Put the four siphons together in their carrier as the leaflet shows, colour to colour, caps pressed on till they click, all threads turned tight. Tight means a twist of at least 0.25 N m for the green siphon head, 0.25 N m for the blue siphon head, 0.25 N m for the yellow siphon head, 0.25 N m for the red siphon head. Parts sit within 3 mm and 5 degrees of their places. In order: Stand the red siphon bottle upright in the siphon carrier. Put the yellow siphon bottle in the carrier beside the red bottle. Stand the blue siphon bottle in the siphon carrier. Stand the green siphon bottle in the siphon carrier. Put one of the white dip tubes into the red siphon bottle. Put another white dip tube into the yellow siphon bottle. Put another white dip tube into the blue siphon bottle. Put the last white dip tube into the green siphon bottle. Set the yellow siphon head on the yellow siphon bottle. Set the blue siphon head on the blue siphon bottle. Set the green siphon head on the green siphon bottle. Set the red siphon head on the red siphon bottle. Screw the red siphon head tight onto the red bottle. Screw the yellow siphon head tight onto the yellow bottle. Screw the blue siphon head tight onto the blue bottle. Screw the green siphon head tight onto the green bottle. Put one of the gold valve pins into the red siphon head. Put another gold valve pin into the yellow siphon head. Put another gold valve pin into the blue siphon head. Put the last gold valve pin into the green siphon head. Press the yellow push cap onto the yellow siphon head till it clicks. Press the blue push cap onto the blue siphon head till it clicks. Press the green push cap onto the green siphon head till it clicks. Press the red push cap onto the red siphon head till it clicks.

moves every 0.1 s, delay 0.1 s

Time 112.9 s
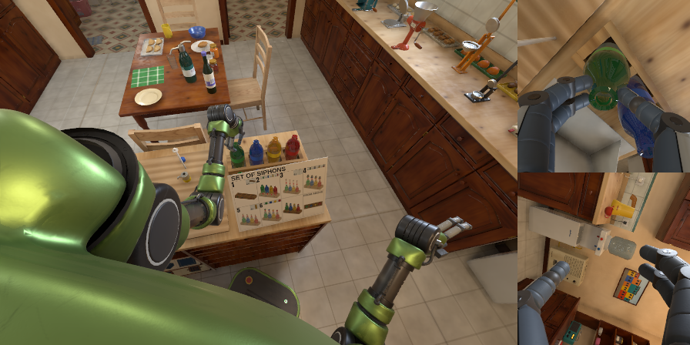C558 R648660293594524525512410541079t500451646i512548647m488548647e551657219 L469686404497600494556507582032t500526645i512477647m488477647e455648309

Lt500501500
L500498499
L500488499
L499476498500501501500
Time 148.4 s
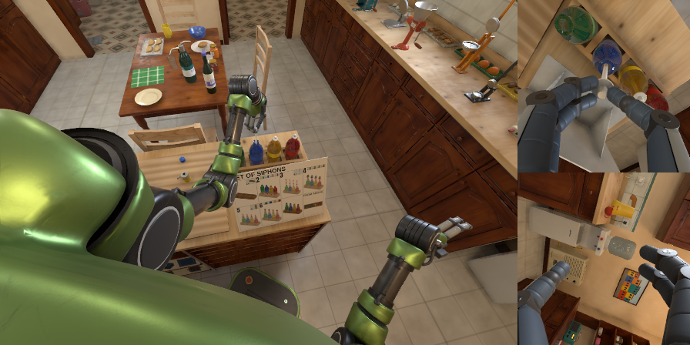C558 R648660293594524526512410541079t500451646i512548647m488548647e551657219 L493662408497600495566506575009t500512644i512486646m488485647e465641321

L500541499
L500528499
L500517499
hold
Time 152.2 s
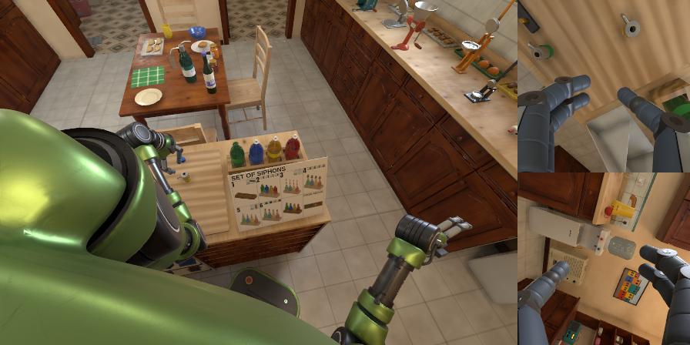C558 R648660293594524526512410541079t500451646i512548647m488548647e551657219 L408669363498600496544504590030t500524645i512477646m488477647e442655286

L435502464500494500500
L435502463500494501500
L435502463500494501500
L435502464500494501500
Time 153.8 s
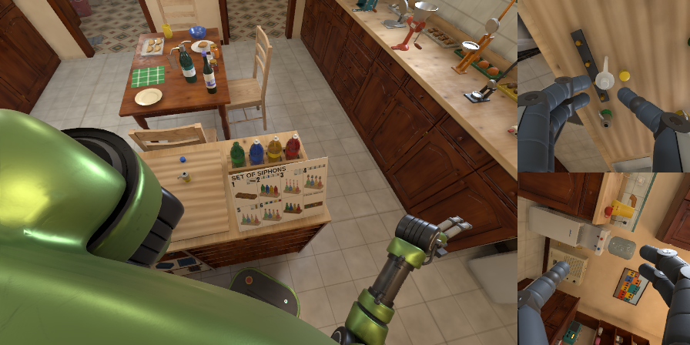C558 R648660293594524526512410541079t500451646i512548647m488548647e552657219 L342681327499600497524504597030t500524645i512477646m488477647e416649283

hold
hold
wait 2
L502499499
hold
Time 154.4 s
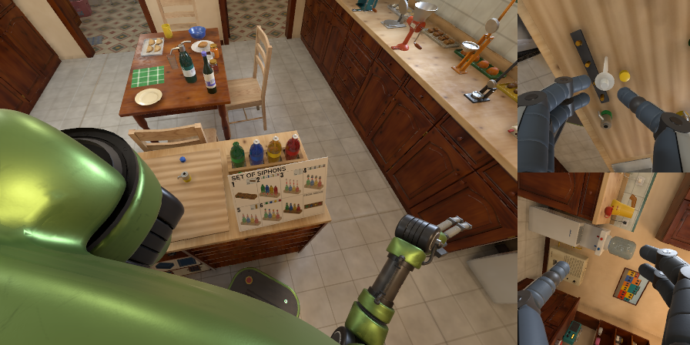C558 R648660294594524525512410541079t500451646i512548647m488548647e551657219 L342681327499600496524504597030t500524645i512477646m488477647e416649283

hold
hold
L501503498
L501508498
L501513498
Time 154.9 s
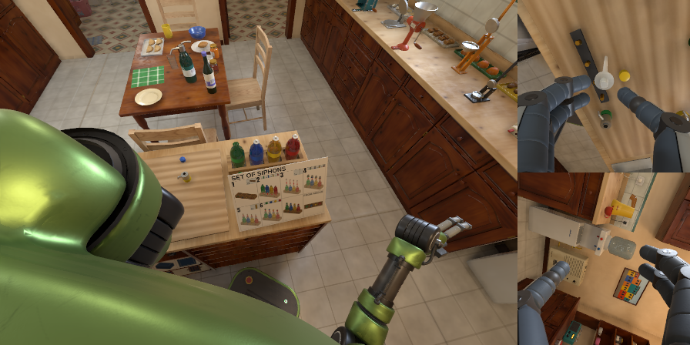C558 R648660294594524525512410541079t500451646i512548647m488548647e551657219 L342681327499600496524504597030t500524645i512477646m488477647e416649283

L500516498
L500514498
L501511499
L501506499
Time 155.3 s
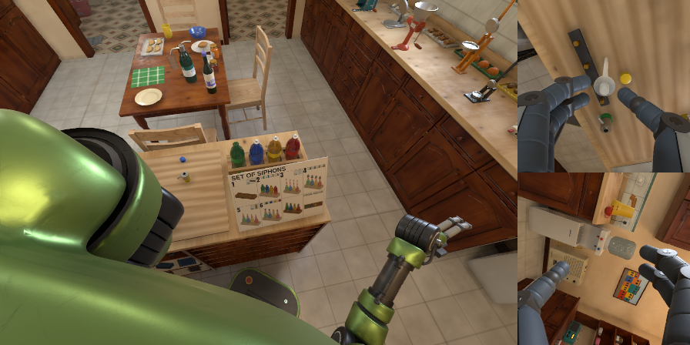C558 R648660294594524525512410541079t500451646i512548647m488548647e551657219 L342686327499600496524504597030t500524645i512477646m488477647e417649282

L501503499
hold
hold
hold
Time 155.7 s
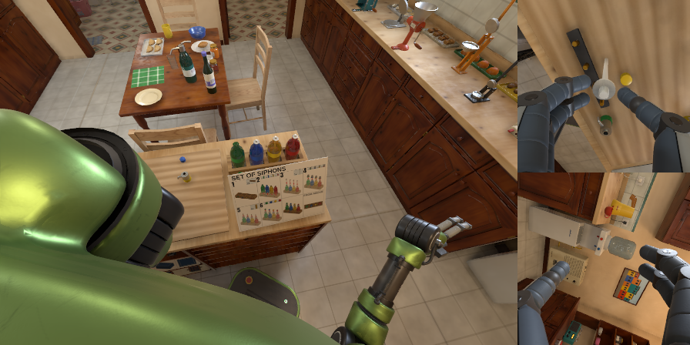C558 R648660294594524525512410541079t500451646i512548647m488548647e551657219 L342688327499600496524504597030t500524645i512477646m488477647e417649282

Lt500496500i500504500m500505500
hold
Lt500496500i500504500m500506499
Lt500496500i500504500m500506499
Lt500496500i500504500m500505500
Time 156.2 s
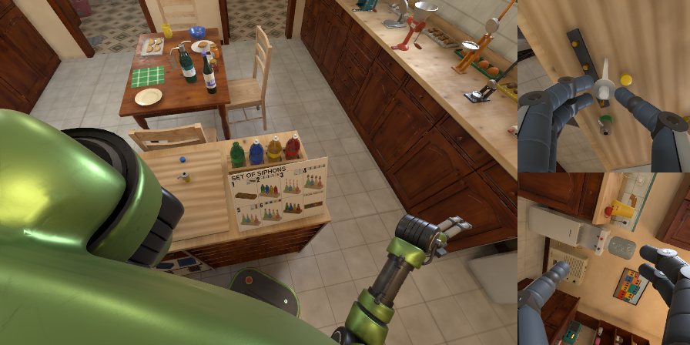C558 R648660294594524525512410541079t500451646i512548647m488548647e551657219 L342688327499600496524504597023t500521645i512481646m488481647e417650282

Lt500496500i500504500m500504500
Lt500496500i500504500m500504500
Lt500496500i500504500m500505500
Lt500495500i500504500m500499500
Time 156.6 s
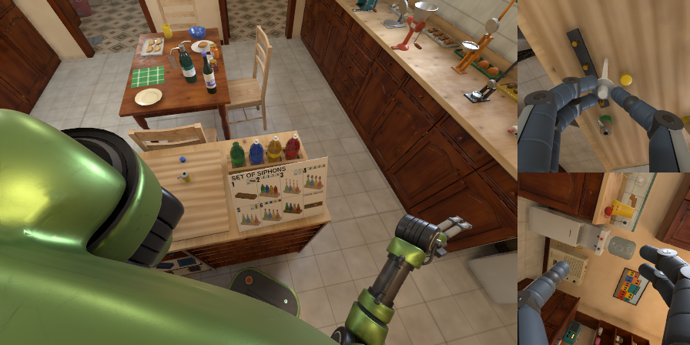C558 R648660294594524525512410541079t500451646i512548647m488548647e551657219 L342688327499600496524504597014t500516645i512485646m488486647e417649282

Li500505500m500499500
Lt500499499i500502499m500502499
Lt500495498i500505498m500507498
Lt500491496i500508496m500510497
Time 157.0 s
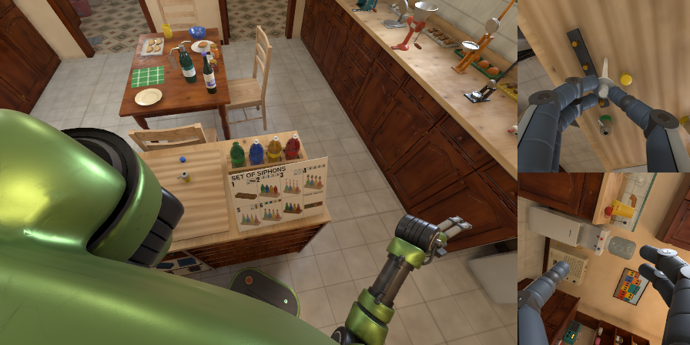C558 R648660294594524525512410541079t500451646i512548647m488548647e551657219 L342688327499600496524504597010t500513645i512486647m488487647e417649282

Lt500489495i500509496m500510496
L501497499
L501487499
L504474501500501500500
L517464509500502500500
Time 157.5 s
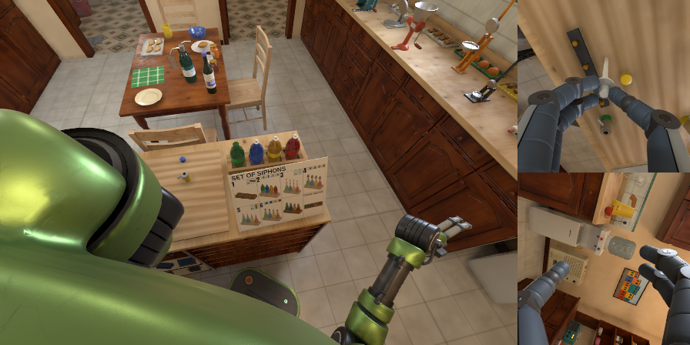C558 R648660294594524525512410541079t500451646i512548647m488548647e551657219 L342687327499600496524504597009t500513645i512487647m488488647e417649282

L534461519500503500500
L549465527500503500500
L557470532500504500500
L561473535500504499500
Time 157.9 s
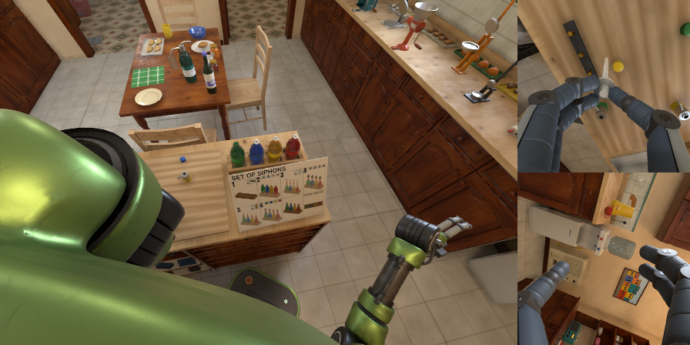C558 R648659294594524525512410541079t500451646i512548647m488548647e552657219 L351676333498600496526504596009t500513645i512487647m488488647e420650284

L562475536500504499500
L562476535500504499500
L562476535500505499500
L562476535500505499500
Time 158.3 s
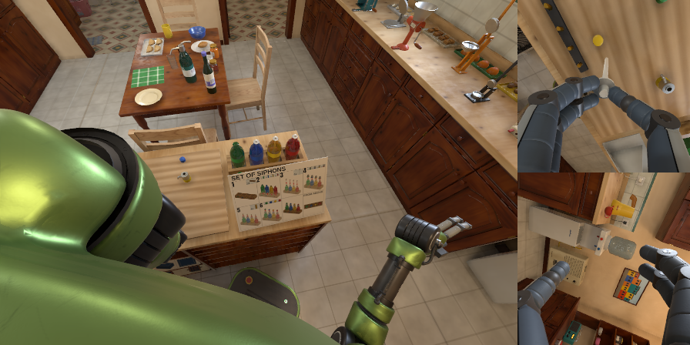C558 R648660293594524525512410541079t500451646i512548647m488548647e551657219 L370668344498600496531504595009t500513645i512487647m488488647e427652286

L562476535500505499500
L562476535501504500500
L562476535501504500500
L562476535501504499500
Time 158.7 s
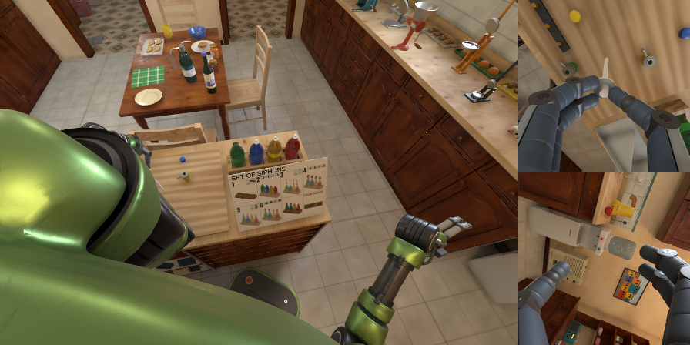C558 R648660293594524525512410541079t500451646i512548647m488548647e551657219 L390660356498600496536505593009t500513645i512487647m488488647e433653290

L562476536500504499500
L562476536500504499500
L562475536500505499500
L562476535501505499500
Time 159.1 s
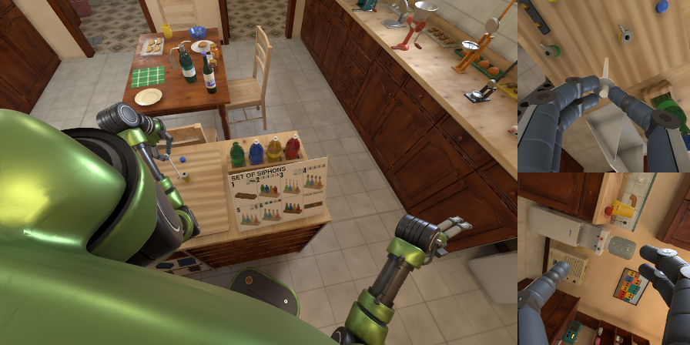C558 R648660293594524525512410541079t500451646i512548647m488548647e551657219 L409653369498600496540505592009t500513645i512487647m488488647e436651297

L562476535501505500500
L562476535501504500500
L562475536500504500500
L562475536500504499500
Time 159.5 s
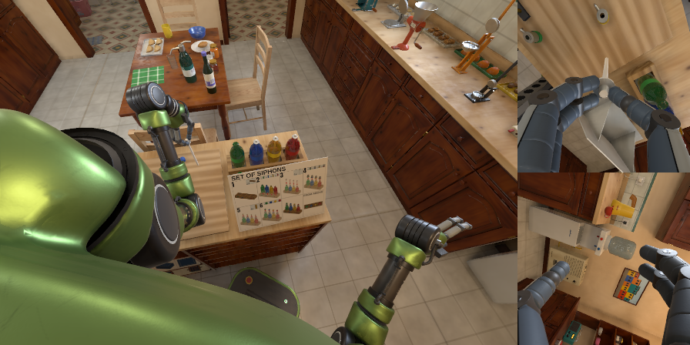C558 R648660293594524525512410541079t500451646i512548647m488548647e551657219 L429645380498600496545505589009t500513645i512487647m488488647e441648307

L562476536500505499500
L562476535501505499500
L561476535501505500500
L559479533501504500500
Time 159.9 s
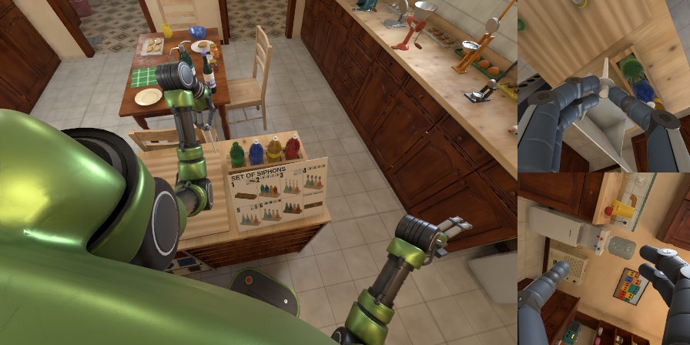C558 R648660293594524525512410541079t500451646i512548647m488548647e551657219 L449638393498600496549505587009t500513645i512487647m488488647e447642319

L553485530501504500500
L539500521
L523512512
L510515504
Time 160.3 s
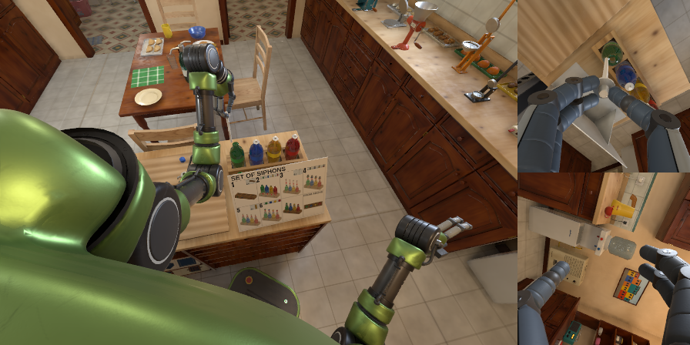C558 R648660293594524525512410541079t500451646i512548647m488548647e551657218 L466633403497600496553505585009t500513645i512487647m488488647e455636328

hold
hold
hold
hold
